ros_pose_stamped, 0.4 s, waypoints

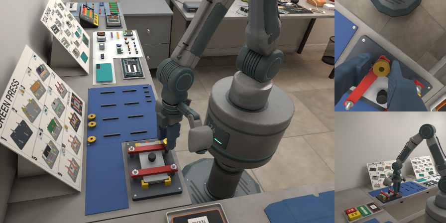R 444 85 62, 1 5 -100, -9 99 5, 33. Base. Camera 754 540 657, -41 -65 -64, -87 49 6
pose: {position: {x: 0.4438, y: 0.0846, z: 0.0619}, orientation: {x: -0.044, y: 0.999, z: 0.024, w: 0.005}}
gripper: {position: 0.0329}
base: {forward: 0.0000, left: 0.0000, turn_left: 0.000}

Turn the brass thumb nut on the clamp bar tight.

pose: {position: {x: 0.4308, y: 0.0776, z: 0.0617}, orientation: {x: -0.494, y: 0.869, z: 0.023, w: -0.007}}
base: {forward: -0.0001, left: 0.0002, turn_left: 0.000}
